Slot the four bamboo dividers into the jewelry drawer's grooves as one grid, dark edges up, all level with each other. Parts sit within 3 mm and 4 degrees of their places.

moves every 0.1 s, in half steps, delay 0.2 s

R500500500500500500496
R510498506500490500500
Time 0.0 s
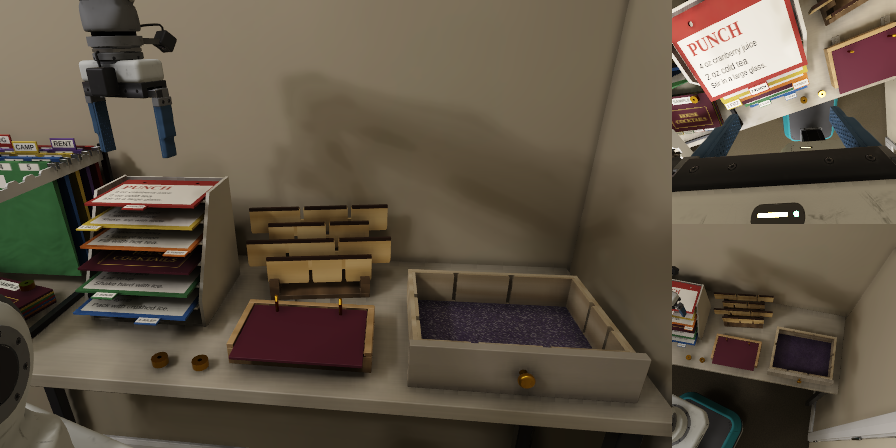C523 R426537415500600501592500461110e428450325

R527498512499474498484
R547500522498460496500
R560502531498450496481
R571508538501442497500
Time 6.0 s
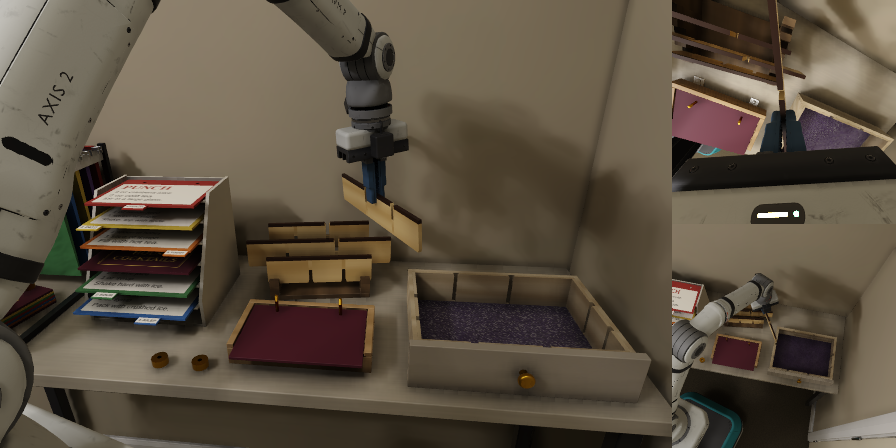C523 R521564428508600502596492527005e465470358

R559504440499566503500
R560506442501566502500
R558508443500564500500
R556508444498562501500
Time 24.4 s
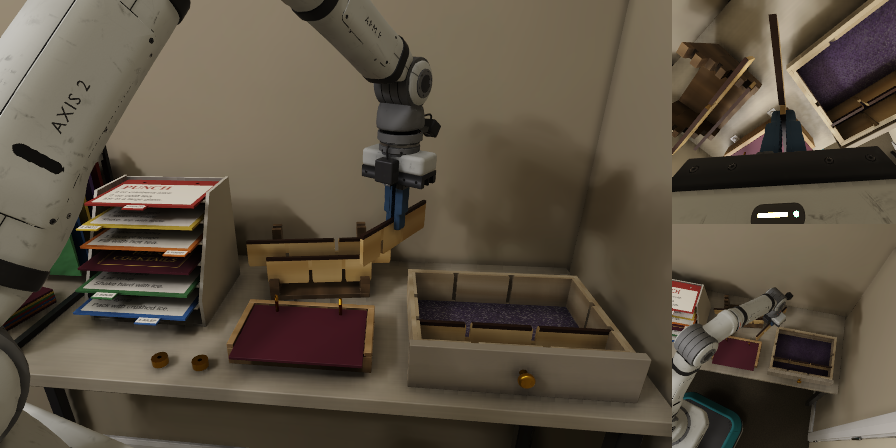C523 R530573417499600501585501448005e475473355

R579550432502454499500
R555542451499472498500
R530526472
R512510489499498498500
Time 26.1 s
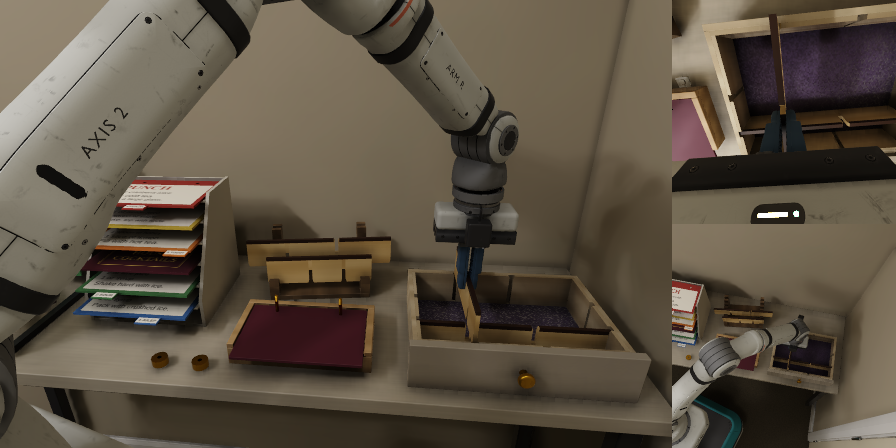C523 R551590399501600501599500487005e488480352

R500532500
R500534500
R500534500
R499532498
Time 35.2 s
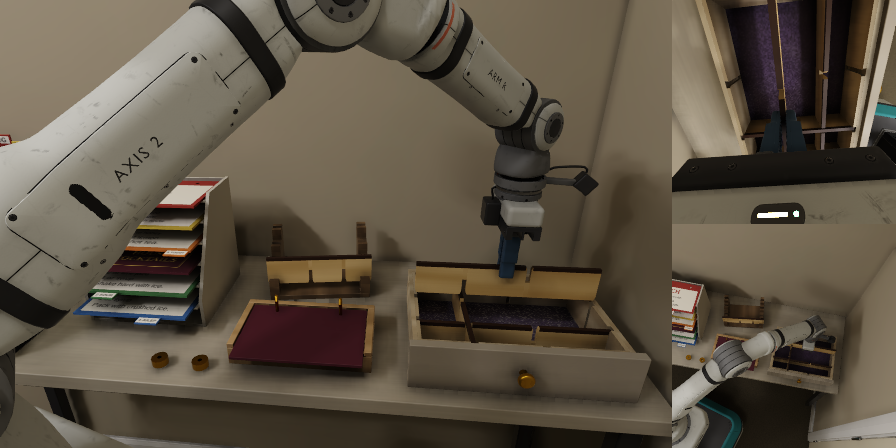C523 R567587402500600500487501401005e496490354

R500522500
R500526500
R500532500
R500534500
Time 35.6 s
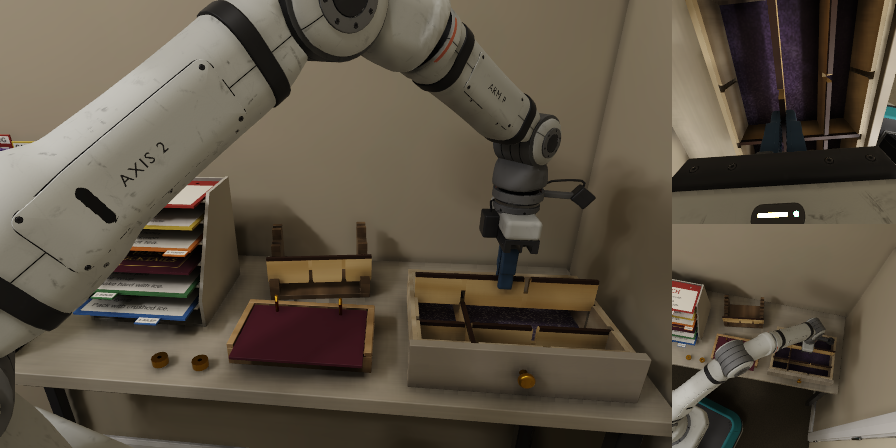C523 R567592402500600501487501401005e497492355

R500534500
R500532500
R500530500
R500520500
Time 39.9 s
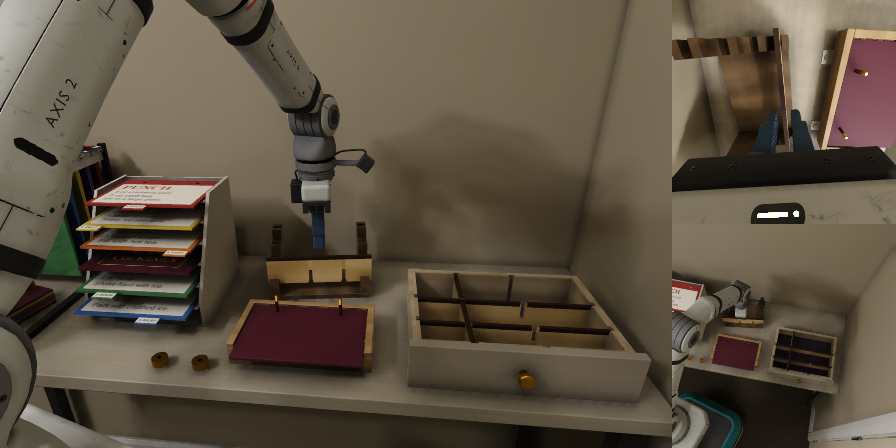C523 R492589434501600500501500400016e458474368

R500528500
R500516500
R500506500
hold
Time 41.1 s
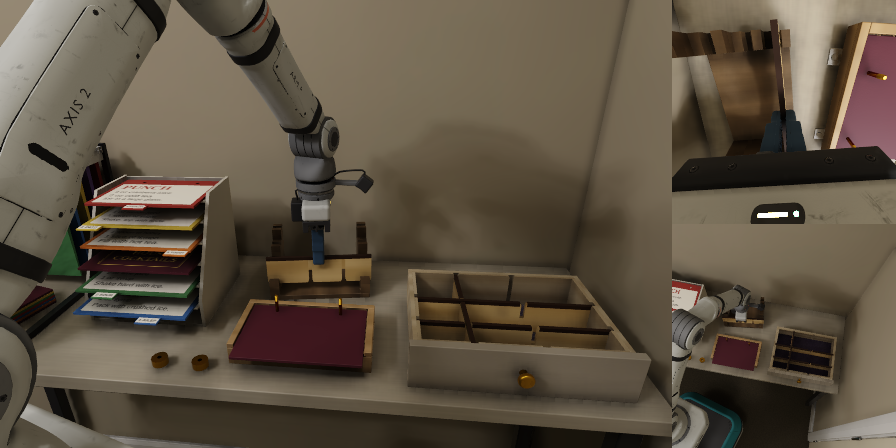C523 R492595434500600500502500400005e460476370

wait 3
R500490500
R500478500
R502458499
R509442495500506500500
R534446483500522500500
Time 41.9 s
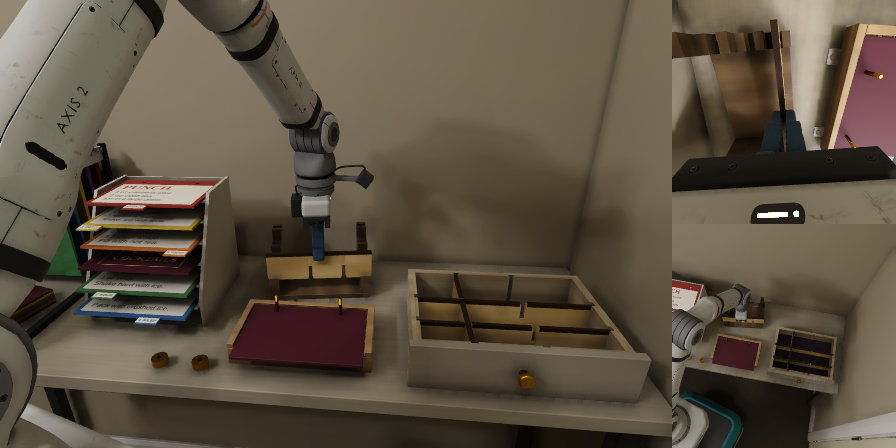C523 R492591434501600500502500400005e459474369

R562462471500540500500
R590482460498556501500
R606492453500568500500
R613500447499572498500
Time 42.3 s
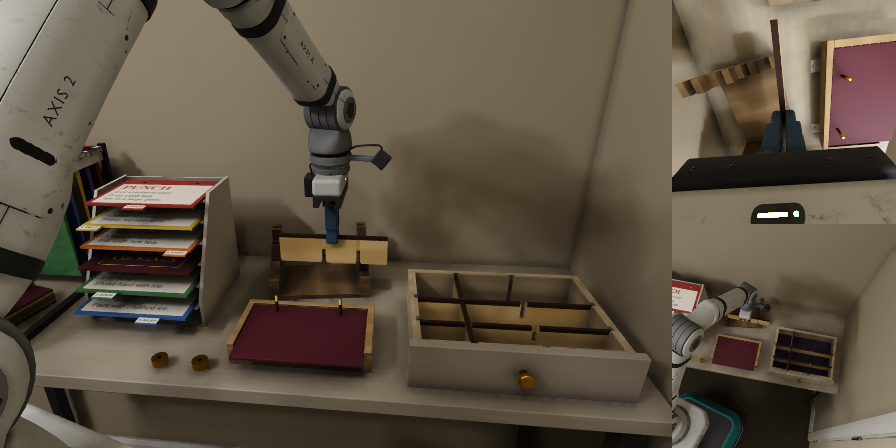C523 R504582429500600500475500403005e463472363

R613500447499572498500
R613500449499574498500
R613500449499574498500
R613500449500572500500
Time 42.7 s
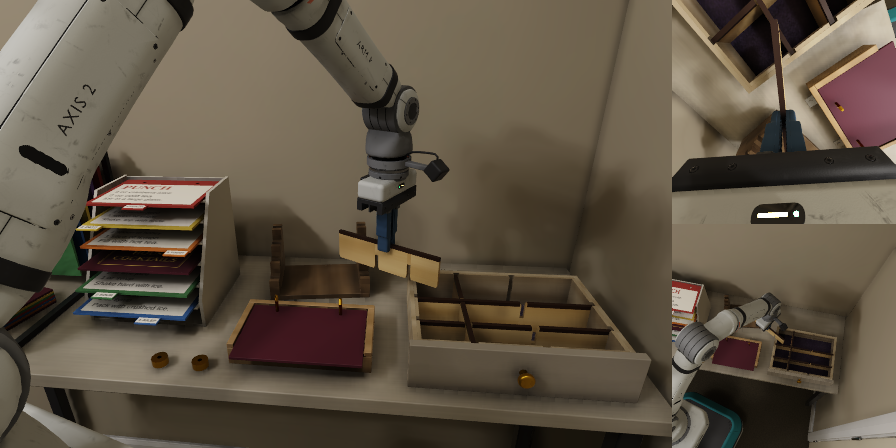C523 R528582417500600500429500430005e474475359

R613500449500572500500
R613500449499572498500
R612500450499570498500
R607498450499560498500
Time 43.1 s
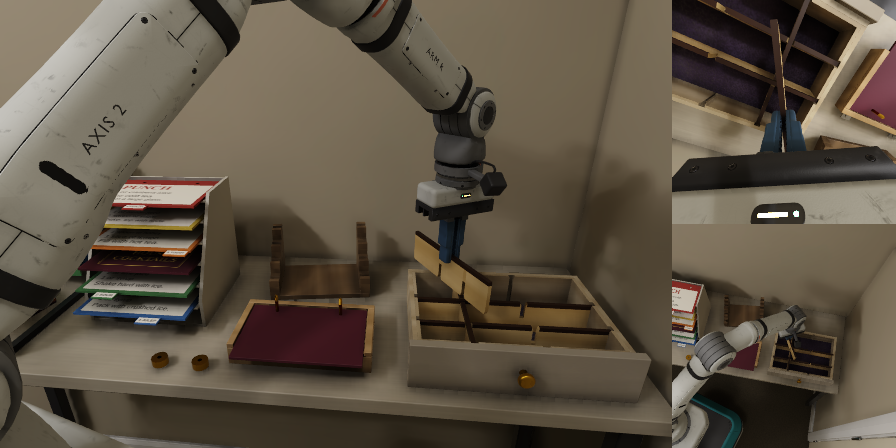C523 R552582406500600500403500476005e487482355

R599500455499546498500
R569500469499528498500
R540500482
hold
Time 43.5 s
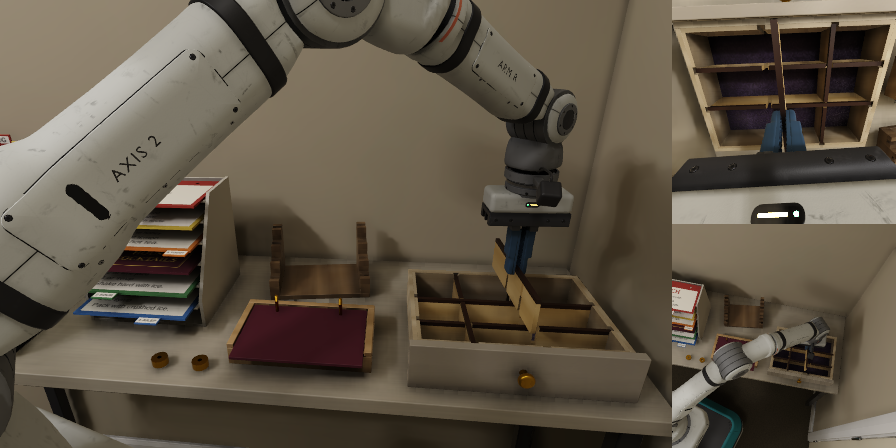C523 R572582397500600499401500511005e498490352

R504498498
R500500500500500500500
hold
R500500500500500500505
R500500500
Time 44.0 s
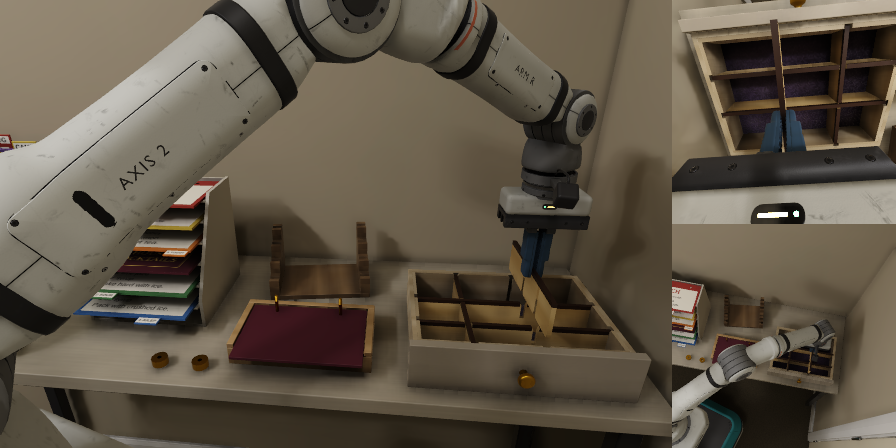C523 R574582396500600499401501512005e499491351

R501504502502500499500
R503510501
R504516500503500501500
R503520501503500501500
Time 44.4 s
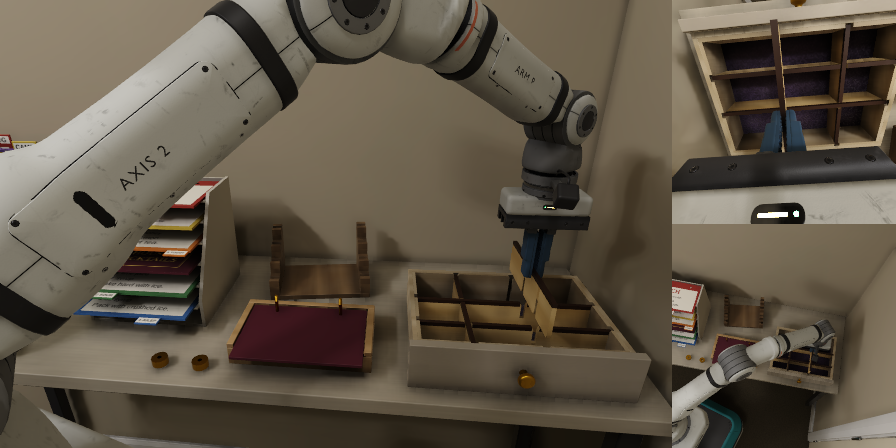C523 R574583396501600500401501512005e499492351

R501522502
R500522500
R500524500
R499528498
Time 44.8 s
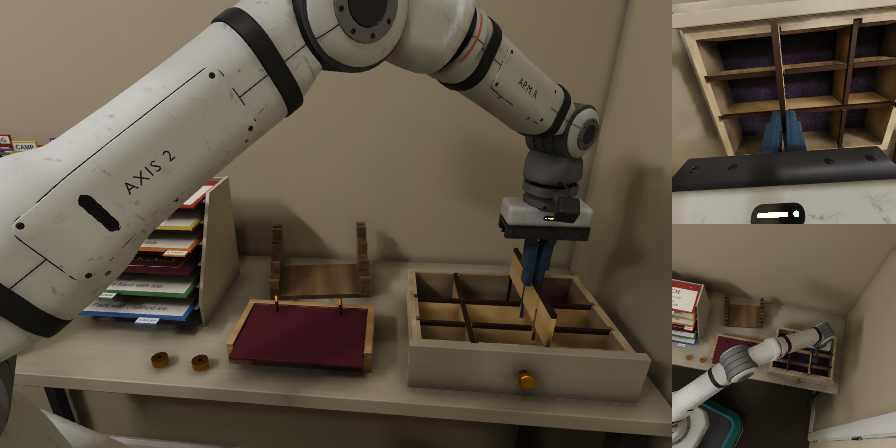C523 R575587396500600501401500512005e501494352

R500532500
R500534500
R500534500
R500532500
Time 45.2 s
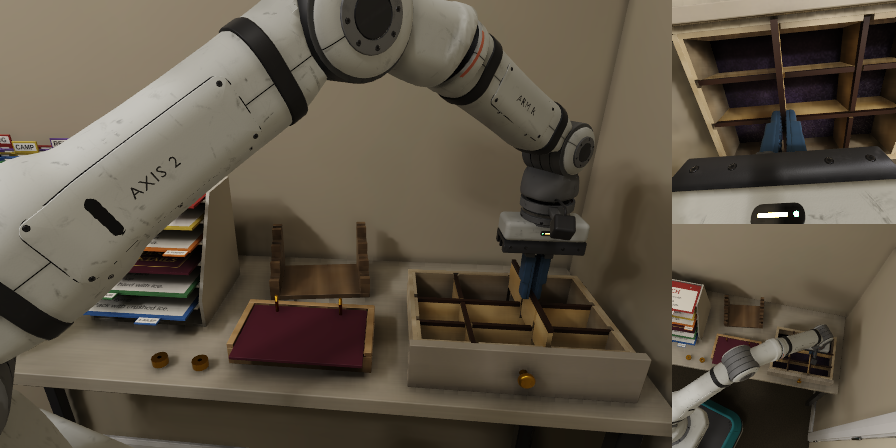C523 R575595396500600501401500512005e502497352

R500530500
R499520498
R499510498
R500504500
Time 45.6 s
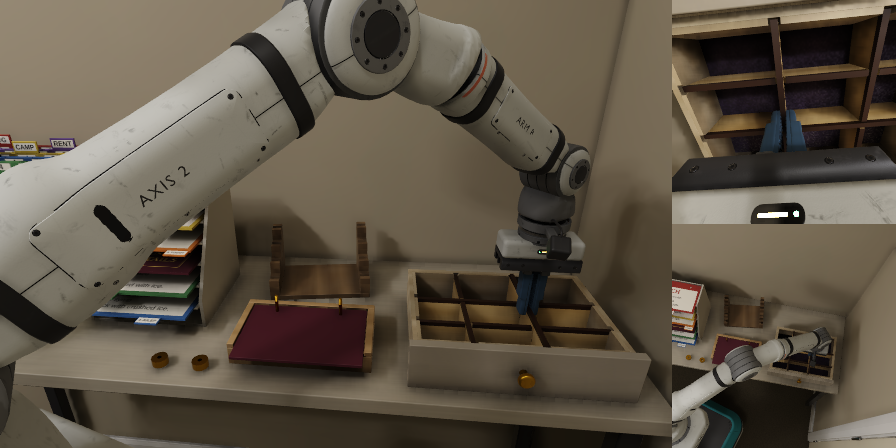C523 R575600396500600501401500512005e504499353

hold
hold
R500504500500500500511
hold
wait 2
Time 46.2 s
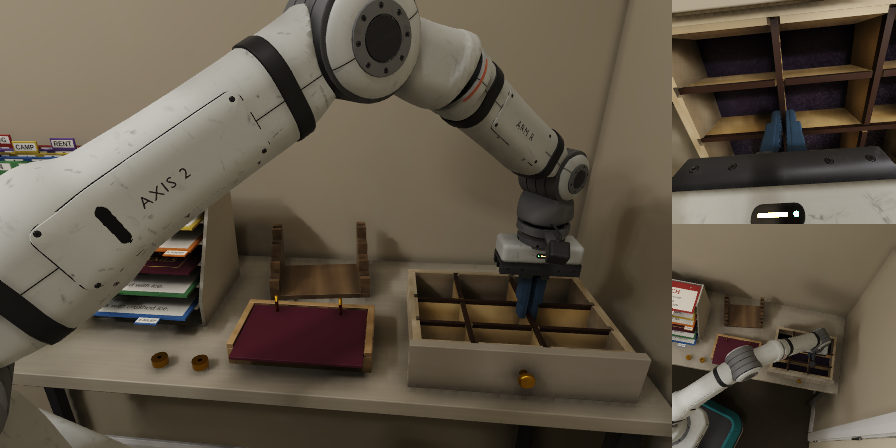C523 R575601396501600501401500512005e504499353

hold
hold
R500494500
R500486500
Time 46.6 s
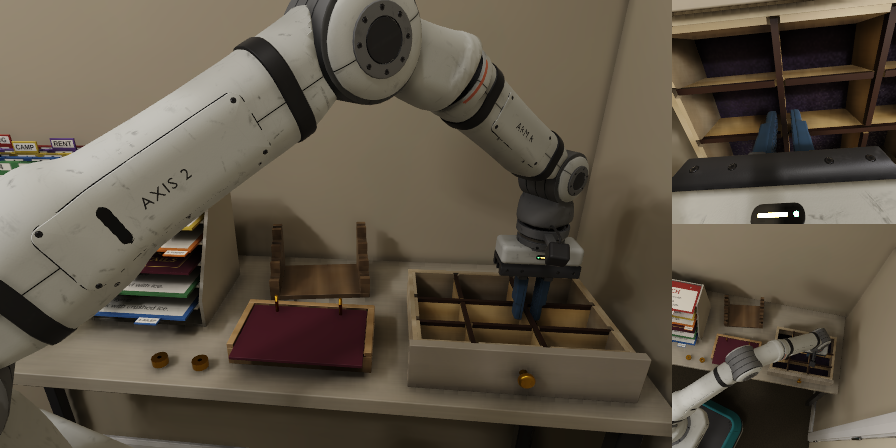C523 R575601396500600501401500512016e504500353

R500468500
R500444500
R498424496500500500503
R499416489
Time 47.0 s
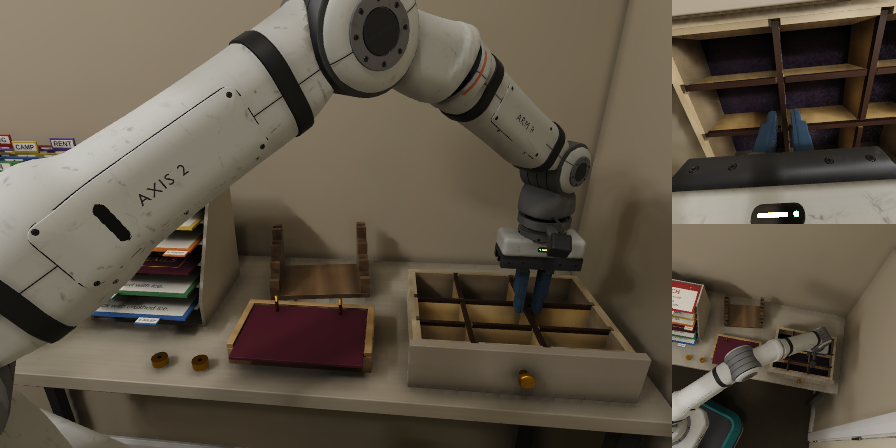C523 R575593396501600501401500512016e502497352

R496416468500500500521
R493416438
R490424412500500500530
R490442403
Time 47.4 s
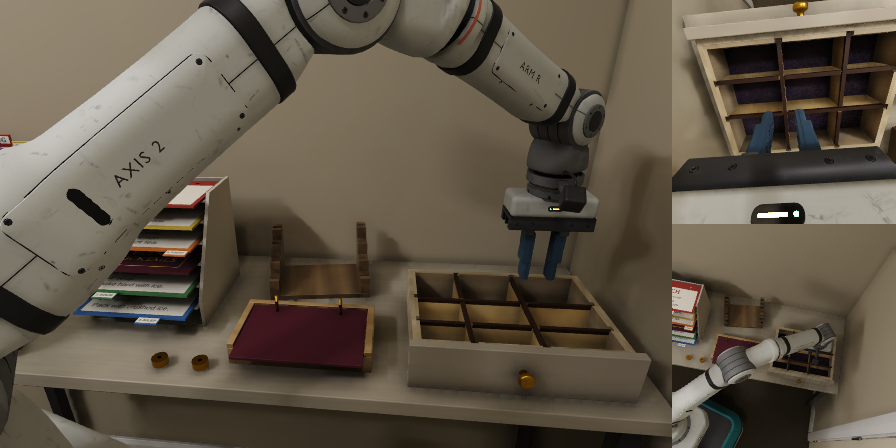C523 R574577389501600501401501512035e497486346

R491468418500500500517
R493486447
R496496472
hold
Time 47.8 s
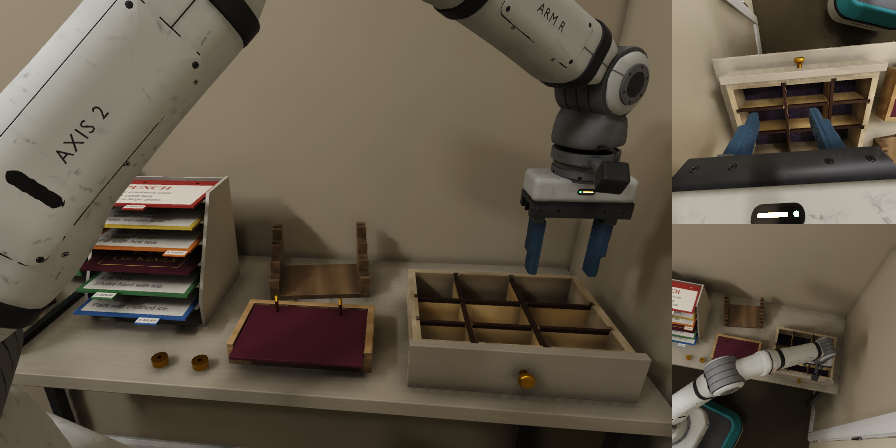C523 R572569373501600502401501512061e492476337

R499500498
hold
hold
hold
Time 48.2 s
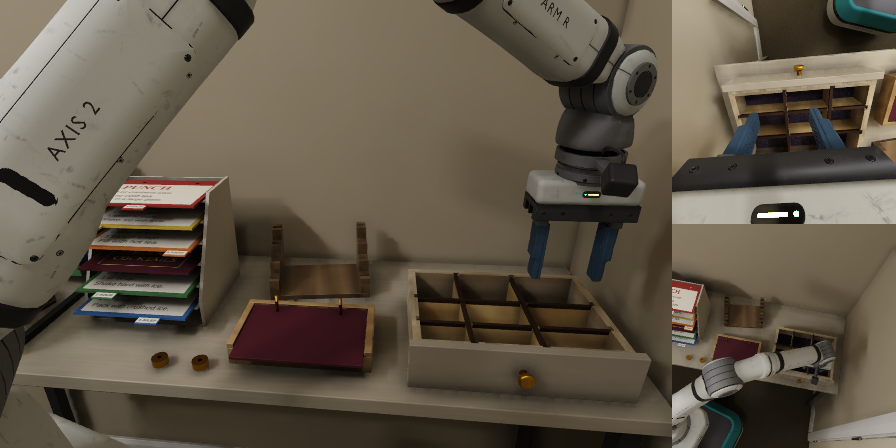C523 R572569371501600501401501512061e492476336

hold
hold
hold
hold
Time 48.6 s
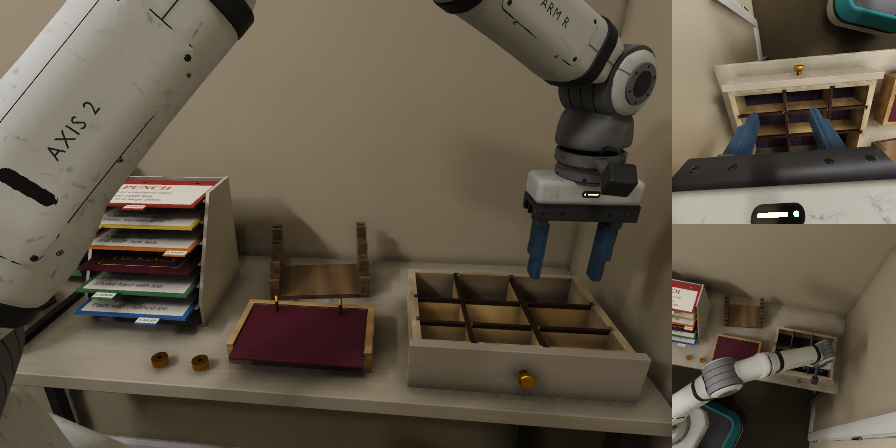C523 R572569371501600501401501512061e492476336

hold
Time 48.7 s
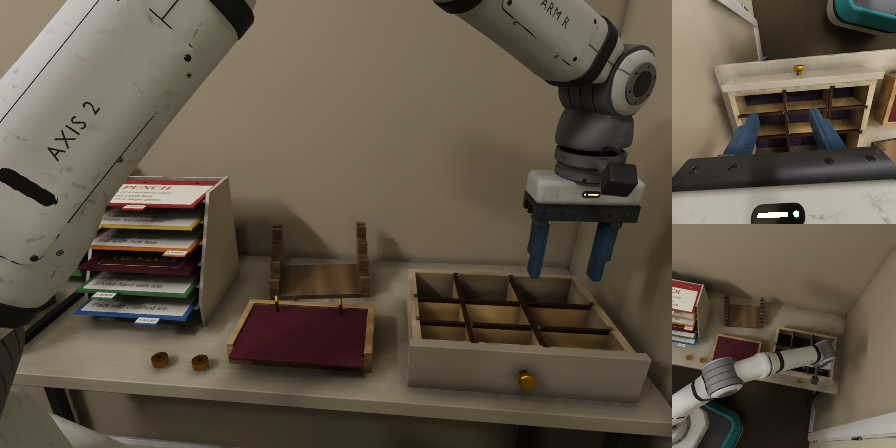C523 R572569371501600501401501512061e492476336

hold
hold
hold
hold
R500500500
done
